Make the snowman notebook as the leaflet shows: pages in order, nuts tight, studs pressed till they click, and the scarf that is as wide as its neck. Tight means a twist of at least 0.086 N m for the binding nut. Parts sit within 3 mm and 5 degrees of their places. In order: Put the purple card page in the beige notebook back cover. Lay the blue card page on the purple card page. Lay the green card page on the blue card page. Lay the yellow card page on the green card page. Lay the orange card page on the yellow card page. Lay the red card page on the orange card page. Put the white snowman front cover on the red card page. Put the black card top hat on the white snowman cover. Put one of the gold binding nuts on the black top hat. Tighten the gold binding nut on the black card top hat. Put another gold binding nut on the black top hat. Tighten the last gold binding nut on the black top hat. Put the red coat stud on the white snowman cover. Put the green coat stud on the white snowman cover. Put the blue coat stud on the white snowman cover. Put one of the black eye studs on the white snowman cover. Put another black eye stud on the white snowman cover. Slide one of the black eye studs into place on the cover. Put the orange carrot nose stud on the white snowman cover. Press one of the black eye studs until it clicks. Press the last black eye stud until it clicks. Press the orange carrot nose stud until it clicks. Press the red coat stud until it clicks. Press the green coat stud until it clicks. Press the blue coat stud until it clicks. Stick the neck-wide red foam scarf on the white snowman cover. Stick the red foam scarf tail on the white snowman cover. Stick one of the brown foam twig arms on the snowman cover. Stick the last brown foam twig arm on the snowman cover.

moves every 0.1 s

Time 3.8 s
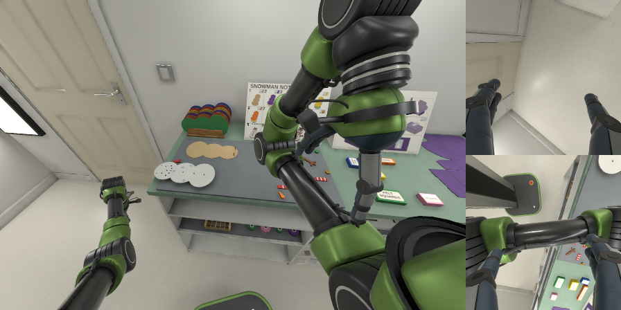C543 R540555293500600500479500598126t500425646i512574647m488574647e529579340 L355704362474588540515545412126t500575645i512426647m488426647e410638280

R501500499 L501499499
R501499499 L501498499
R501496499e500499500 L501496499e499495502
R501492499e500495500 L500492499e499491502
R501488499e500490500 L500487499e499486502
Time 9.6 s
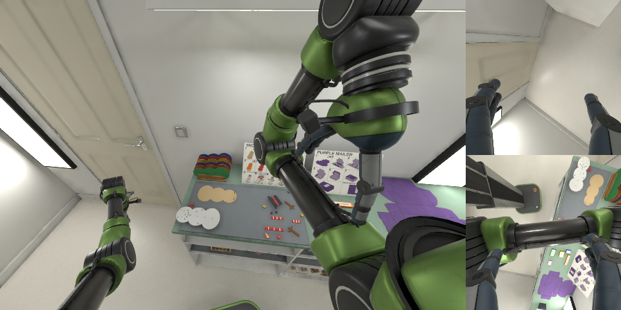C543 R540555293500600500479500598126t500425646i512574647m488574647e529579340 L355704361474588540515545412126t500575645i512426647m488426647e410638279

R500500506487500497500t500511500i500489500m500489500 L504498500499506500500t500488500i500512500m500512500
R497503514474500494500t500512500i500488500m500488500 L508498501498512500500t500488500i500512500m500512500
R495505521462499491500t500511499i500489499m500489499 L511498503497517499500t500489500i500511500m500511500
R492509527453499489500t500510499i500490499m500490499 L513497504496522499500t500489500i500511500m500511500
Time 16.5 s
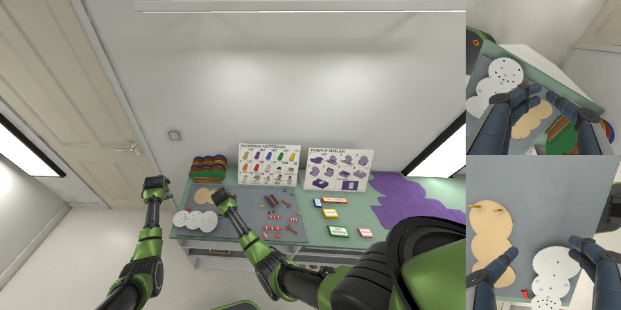C543 R481716367499600500517501401079t500451646i512548647m488548647e531657277 L405699380503599514458489590006t500512645i512489646m488489646e430650271

B534536441
B539541432
B543544426
B544544424
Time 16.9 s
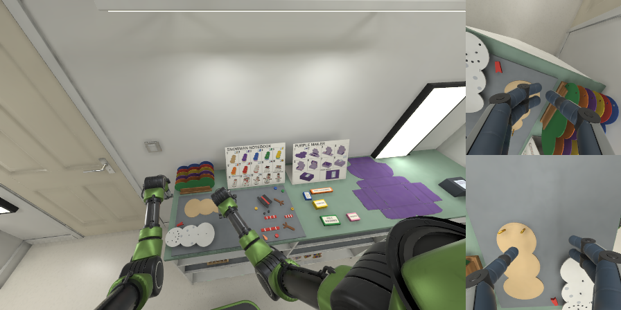C543 R482716366500600500516500401079t500451646i512548647m488548647e534657276 L407699379503599513457489590006t500512645i512489646m488489646e434650268

B544544425
R503499499500500500500 B541542429
B537538435
B531532445
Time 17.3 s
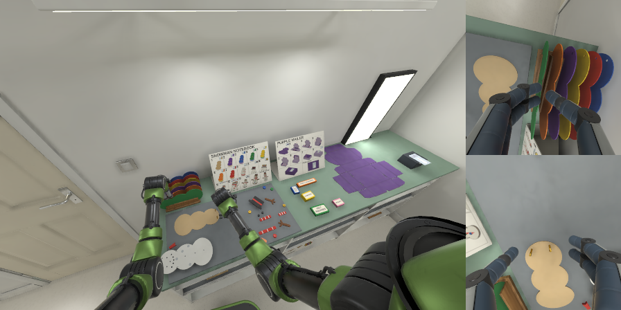C543 R483716366500600500516500401079t500451646i512548647m488548647e535657274 L407700378503599513458489590006t500512645i512489646m488489646e434650268

B524525457
B515517472
B507508486
hold
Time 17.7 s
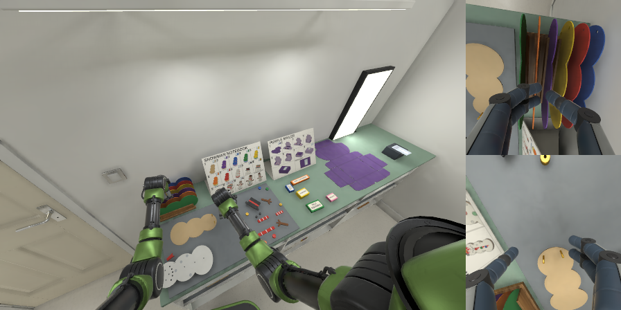C543 R483716365500600500516500401079t500451646i512548647m488548647e534657274 L407700378503599513458489590006t500512645i512489646m488489646e433650269

hold
R501499499
hold
hold
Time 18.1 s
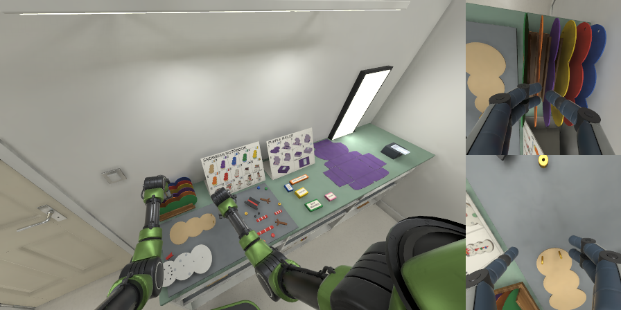C543 R482716366500600500516500401079t500451646i512548647m488548647e532657276 L406699379503599513458489590006t500512645i512489646m488489646e431650271

L497504504498500499500
L497507507496501498500
L496513513494501497500
L495520516492501496500
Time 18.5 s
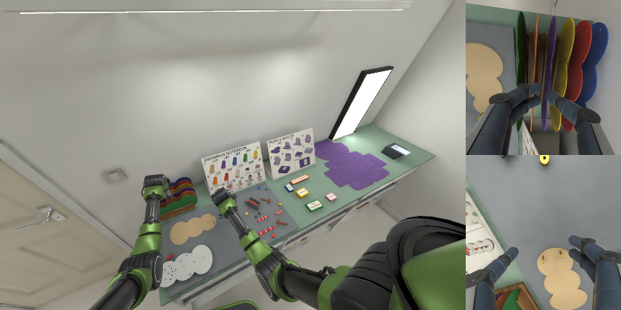C543 R482716366500600500516500401079t500451646i512548647m488548647e533657275 L405702381505599509458494591006t500512645i512489646m488489646e431647274

L495523514493501497500
L496522509
L498517503
L499511500
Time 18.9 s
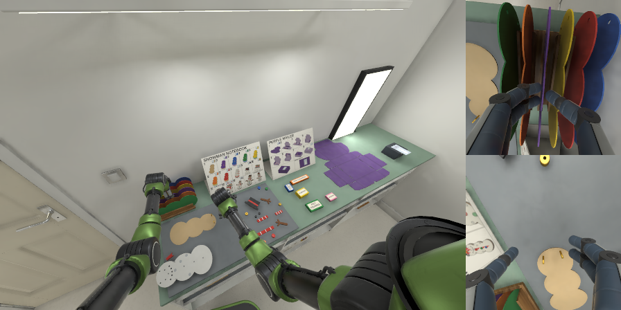C543 R482716366500600500516500401079t500451646i512548647m488548647e533657275 L404709384508600503459500591006t500512645i512489646m488489646e428641282

L500506499
hold
Lt500501501
Lt500497501i500503501m500503501
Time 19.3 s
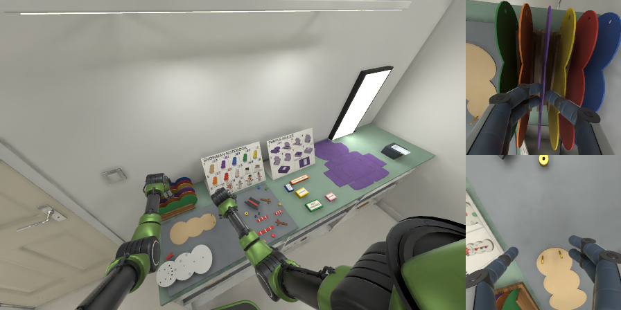C543 R482716366500600500516500401079t500451646i512548647m488548647e532657276 L404710385508600504459499591005t500511645i512489646m488489646e427641283

Li500504501m500504501
L501502498t500496500i500505500m500505500
R501499499 Lt500500499i500501499m500501499
Lt500492496i500508496m500507496
Lt500483491i500514493m500514493
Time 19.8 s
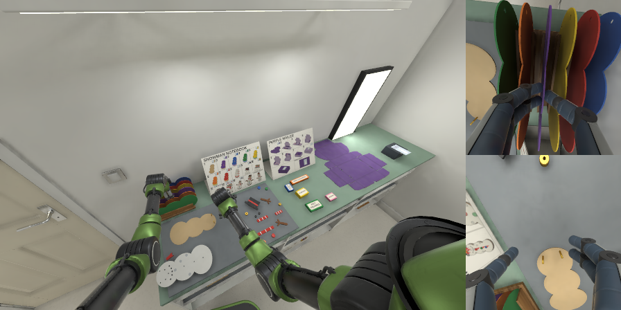C543 R482716366500600500516500401079t500451646i512548647m488548647e533657275 L404710384508600504459500591000t500508645i512492647m488492646e428641283

Lt500477487i500519491m500518491
Li500518491
Lm500518491
hold
Lt500480488
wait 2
L500493499
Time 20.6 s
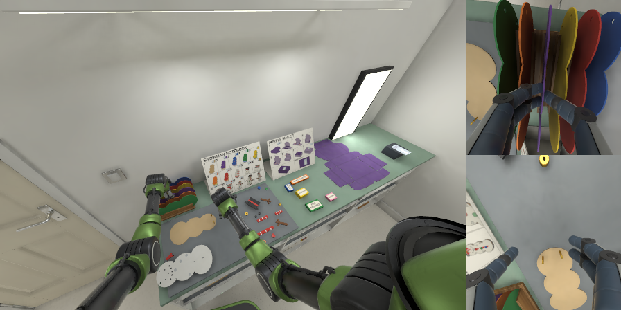C543 R482716366500600500516500401079t500451646i512548647m488548647e533657275 L404710384508600504459500591000t500506644i512493646m488493646e428641283

L501487498
L501474498
L502463497
L503450495
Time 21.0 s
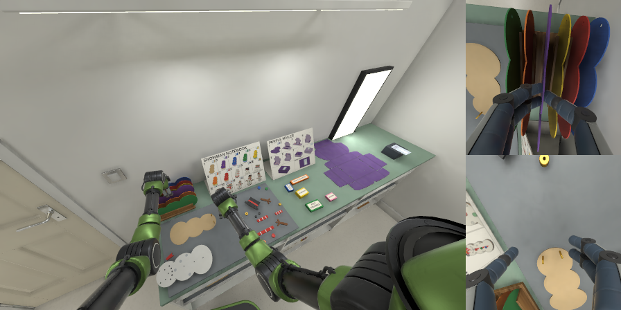C543 R482716366500600500516500401079t500451646i512548647m488548647e533657275 L404703384508600504459500591000t500506644i512493646m488493646e428642282

L504441491
L507433485499499499500
L511430478496497498500
L517438468490492495500
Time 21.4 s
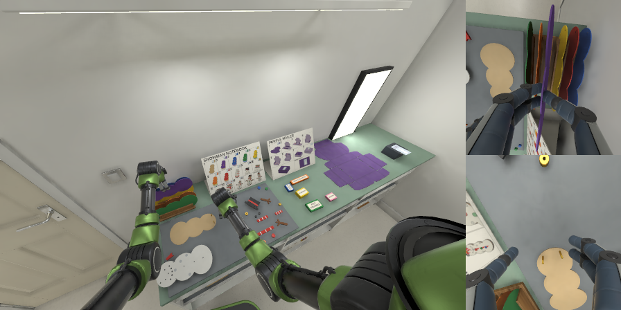C543 R482716366500600500516500401079t500451646i512548647m488548647e533657275 L406683380508600503457501590000t500506643i512493646m488493646e429644279

L522452460483485492500
L525469455477477487500
L527481453475469483500
L526489453477462480500
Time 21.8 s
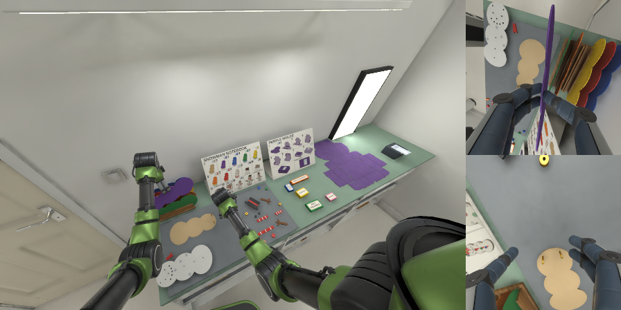C543 R482716366500600500516500401079t500451646i512548647m488548647e532657275 L414673366524596486439526575000t500506643i512493646m488493646e430643281

L525493453482458479500
L523496455489456478500
L522499457495455477500
L520501461499454477500
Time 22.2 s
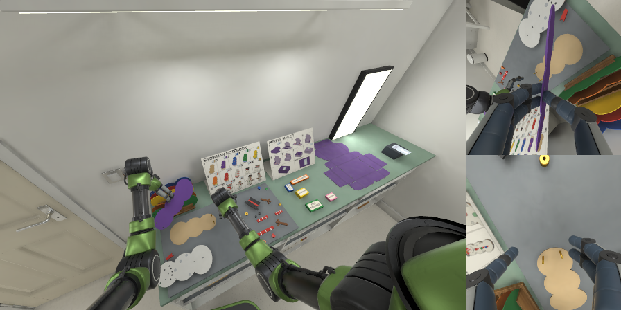C543 R482716366500600500516500401079t500451646i512548647m488548647e533657275 L422672353551586493421549537000t500506643i512493646m488493646e429647274

L519504465501453476500
L517507469502453476500t500481489i500519490
L515510472501452477500
L514513476500452479500
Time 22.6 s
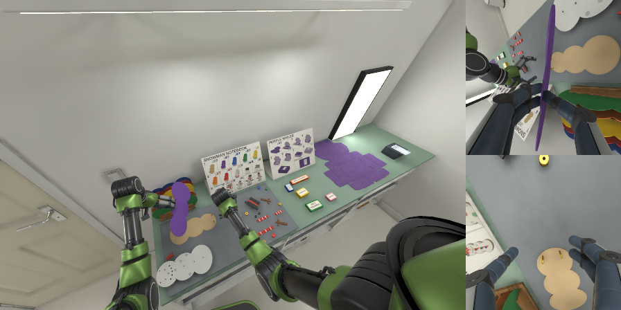C543 R482716366500600500516500401079t500451646i512548647m488548647e533657276 L427674345566571526427568499000t500506643i512493646m488493646e430656258

L513516479499452480500
L513519483498451483500
L512522485496450485500
L512527488495450488500
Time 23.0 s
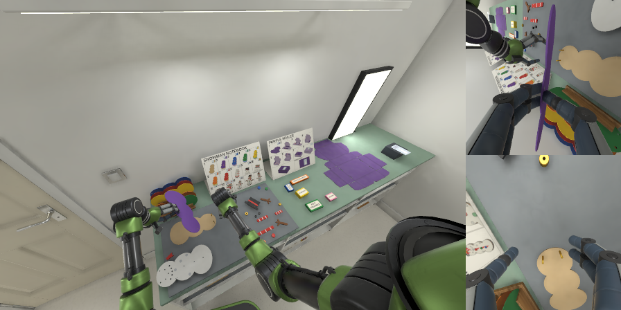C543 R482716366500600500516500401079t500451646i512548647m488548647e533657276 L431679340555561557451579464000t500506643i512493646m488493646e436661241

L511531490496449491500
L510536493498449493500
L509540494500449496500
L509543496502449497500
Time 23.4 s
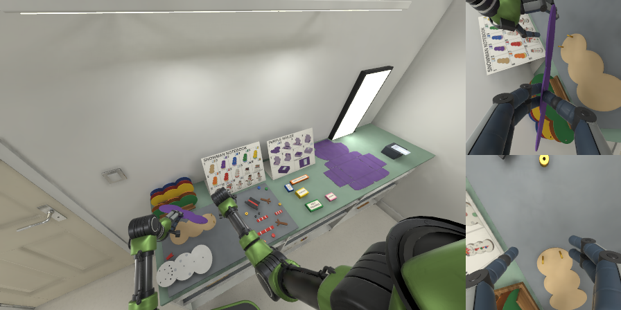C543 R482716366500600500516500401079t500451646i512548647m488548647e532657276 L433691339522559577483580443000t500506643i512493646m488493646e442662225

L508547497502450499500
L508550498502452499500
L507550499502456500500
L506542499502464500500
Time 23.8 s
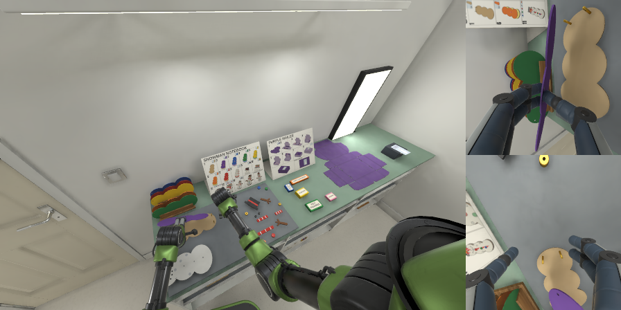C543 R482716366500600500516500401079t500451646i512548647m488548647e532657276 L434706340482558579512582443000t500506643i512493646m488493646e442662219

L504531499501474500500
L503518499501484500500
hold
hold
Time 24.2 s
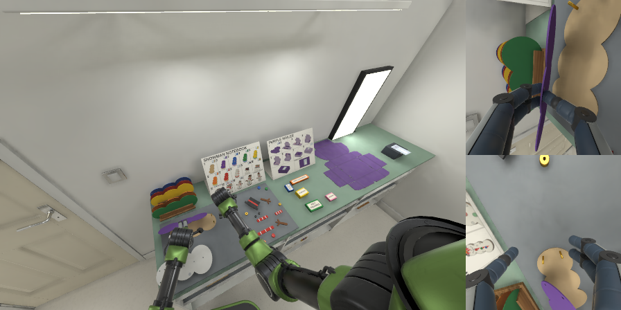C543 R482716366500600500516500401079t500451646i512548647m488548647e532657276 L435713339468557575522582448000t500506643i512493646m488493646e442662220

hold
L500500499
hold
L500500499
L500503499
L501507498
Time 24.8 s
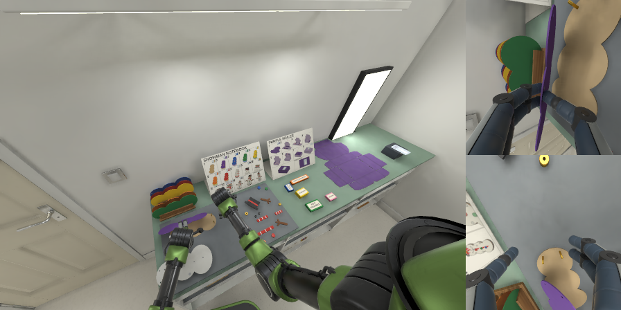C543 R482716366500600500516500401079t500451646i512548647m488548647e532657276 L435713339467557575523582448000t500506643i512493646m488493646e442662220

L502514496
L503521494t500482490m500519490
L504526491
L505529488
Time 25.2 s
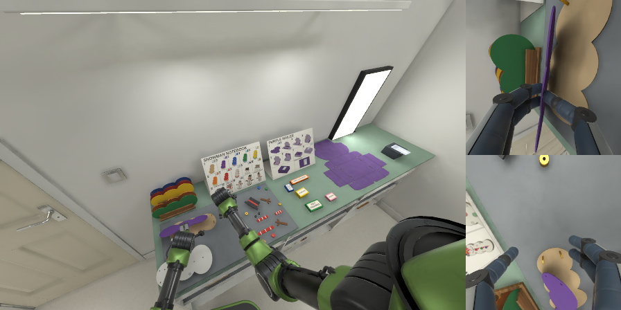C543 R482716366500600500516500401079t500451646i512548647m488548647e532657276 L435720338467557575523582448000t500506643i512493646m488493646e441662220

L506529486
L505528487
L504523489499500499500
L503517492t500485492i500514493m500514493
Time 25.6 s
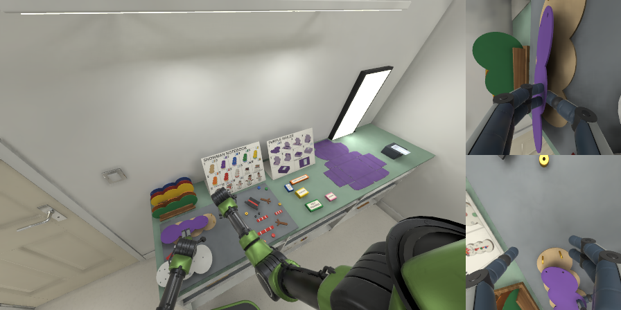C543 R482716366500600500516500401079t500451646i512548647m488548647e532657276 L437728334467557575523582448000t500507644i512494646m488493645e441662218

Lt500494497i500505498m500505498
Lt500500499i500499500m500499500
Lt500501499i500497500m500497500
L501500499t500501499i500496500m500496500
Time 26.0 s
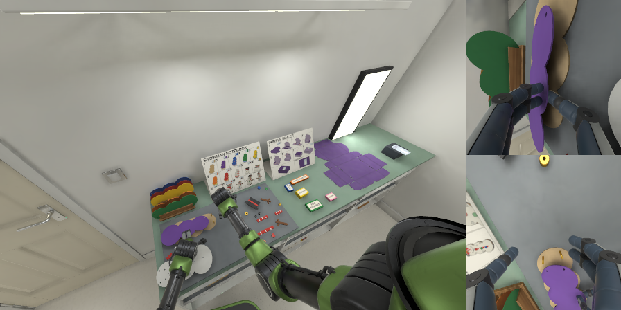C543 R482716366500600500516500401079t500451646i512548647m488548647e532657276 L437730333468558575523582447002t500511645i512492646m488492645e441662218

Lt500502499i500496500m500495500
Li500496500
Li500498500
hold
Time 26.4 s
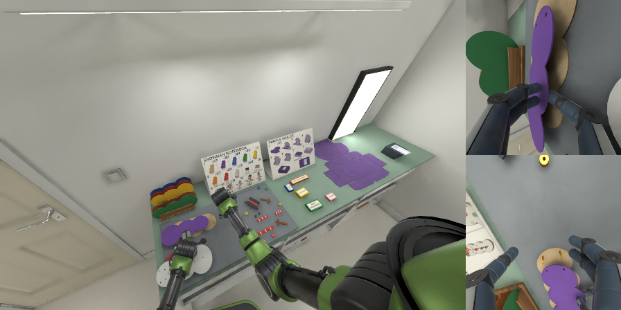C543 R482716366500600500516500401079t500451646i512548647m488548647e532657276 L437730334468558575523581447007t500512644i512488646m488487645e441662218

L501499497497500499500
L502499494494500498500
L505497489489500495500
L507493484485501493500
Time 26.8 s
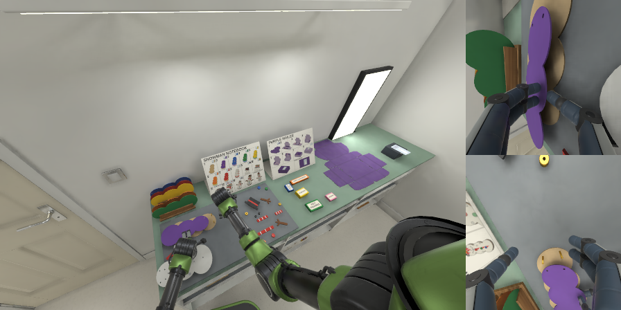C543 R482716366500600500516500401079t500451646i512548647m488548647e532657276 L438730331469564570525577441008t500512644i512488646m488487645e441662218

L507484482484505494500
R500500498 L504473485486510495500t500500502i500501501m500501501
R496501497500499500500 L496460498488521497500t500499500i500501500m500501500
R489502494500497500500 L488450513489531499500t500500501i500501501m500501501
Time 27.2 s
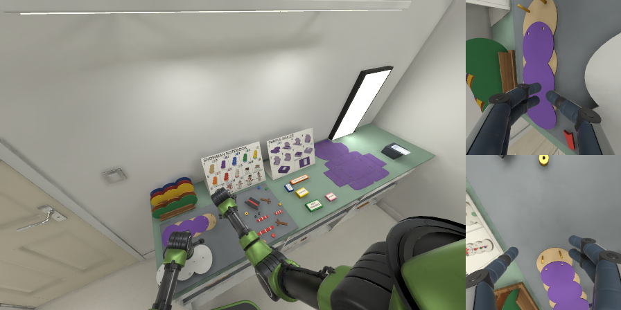C543 R482717366500600500517500401079t500451646i512548647m488548647e532657276 L439722328482575563520566427007t500512645i512488646m488488646e441662219

R478506489500494500500 L480445528491540502500t500497499i500503499m500503499
R467509484500491500500 L474444537492546505500t500492497i500507498m500506498
R459512480500489500500 L471448543492550509500t500499500i500501500m500501500
R455513478500488500500 L469453546490552512500t500503502i500498501m500499501
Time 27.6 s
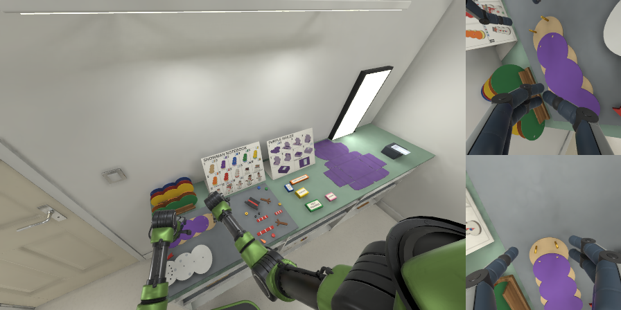C543 R472720361500600500526500403079t500451646i512548647m488548647e530656276 L432706339508581559479559422000t500508644i512492645m488491645e441662233

R454513477500488500500 L470462547487554516500m500497502
R456512478500488500500 L470470548484554519500i500497501m500498501
R464510481500490500500 L471478548481554521500
R474507486500493500500 L472485549479554522500
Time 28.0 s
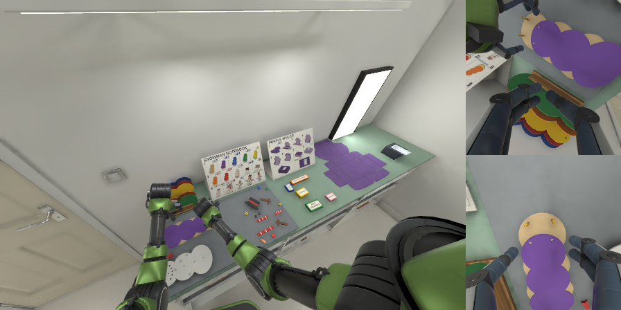C543 R459723355501600500537500407079t500451646i512548647m488548647e525655276 L423697354519591535429538441006t500512646i512489647m488489647e438657257

R485504491 L473491549480555522500
L473496548482555522500
R498500498500499501500 L473500548488556523500
L473504547494557523500
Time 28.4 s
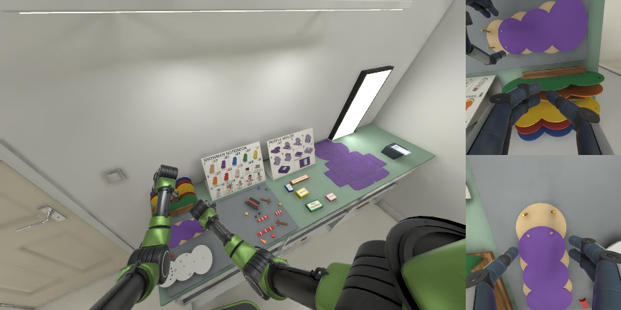C543 R456724353501600500540500408079t500451646i512548647m488548647e523654276 L414696369510599508401511489007t500512646i512489647m488488647e436645278

L473507547501558523500
L473509547506559522500
L473509547511559520500
L473508546514558518500
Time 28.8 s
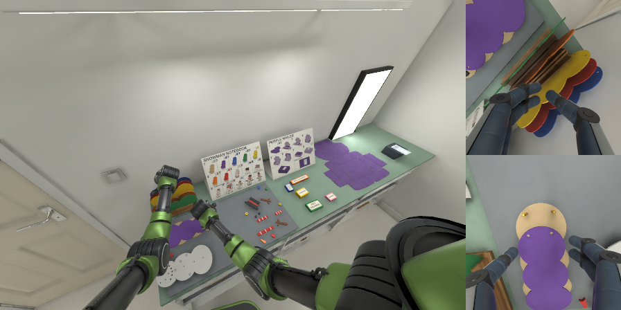C543 R456724353500600500540500408079t500451646i512548647m488548647e523654276 L404699384494599512414489549007t500512646i512489647m488488647e435642283

L474507542515555515500
L477504538516549512500
L482501529514537508500
L487498520512526505500
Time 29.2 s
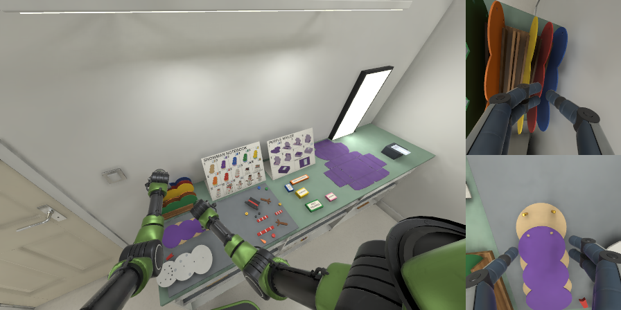C543 R456724353500600500540500408079t500451646i512548647m488548647e523654276 L397700396492595529450471582007t500512646i512489647m488488647e430643281

L493497511
hold
hold
L501499499501501500500
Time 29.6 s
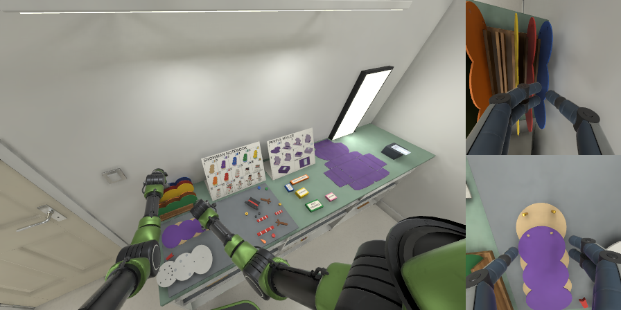C543 R456724353500600500540500408079t500451646i512548647m488548647e523654276 L396700398493594534458466584007t500512646i512489647m488488647e428643281

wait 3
L501499499
hold
hold
R502499499
hold
hold
R501499499
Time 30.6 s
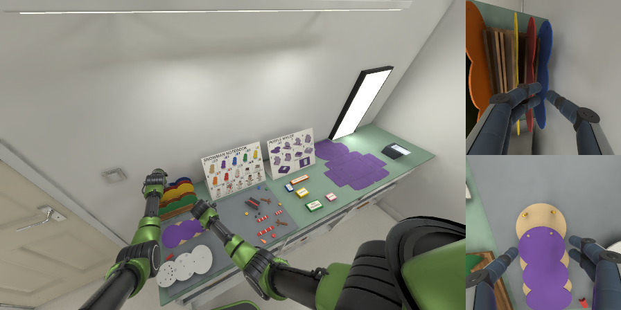C543 R456724353500600500540500408079t500451646i512548647m488548647e523654276 L396700398493594534458466584007t500512646i512489647m488488647e428643280

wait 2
R497500497
R491502495
R482506491500499500500
R474509488
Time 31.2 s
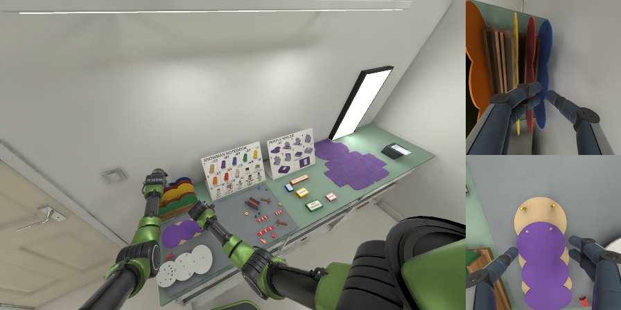C543 R453725352500600500540500408079t500451646i512548647m488548647e522654276 L396700398493594534458466584007t500512646i512489647m488488647e428643280

R470512487500498500500
R470514486
R477517490
R486518492
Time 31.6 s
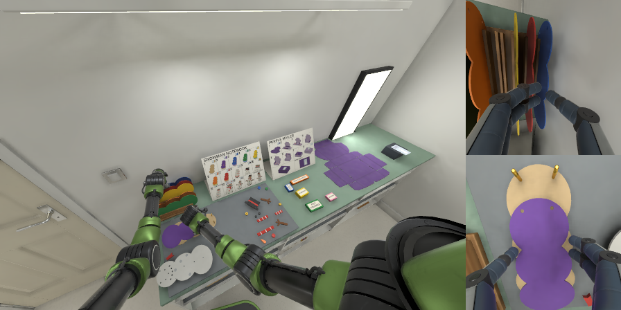C543 R444730349501600500541500409079t500451646i512548647m488548647e516651278 L396700398493594534458466584007t500512646i512489647m488488647e428643280

R494516496
R498512497
hold
Rt500503500i500496500m500496500
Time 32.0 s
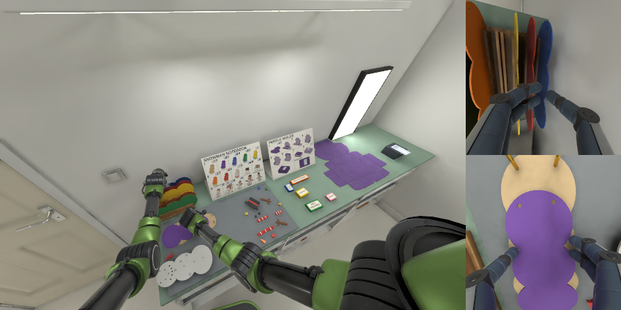C543 R442733348500600500542500409079t500452646i512548647m488548647e513649280 L396700398493594534458466584007t500512646i512489647m488488647e428643281

Rt500510500i500489500m500489500
Rt500506500i500496500m500495500
Rt500513499i500490500m500490500
Rt500518498i500487499m500486499
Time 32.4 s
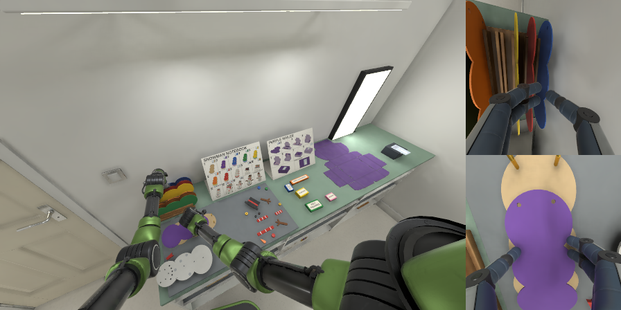C543 R442733348500600500542500409069t500458645i512543647m488545647e513649280 L396700398493594534458466584007t500512646i512489647m488488647e428643281

Ri500486499m500485499
Rt500515498
hold
R502504499500499500500
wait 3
R503501498
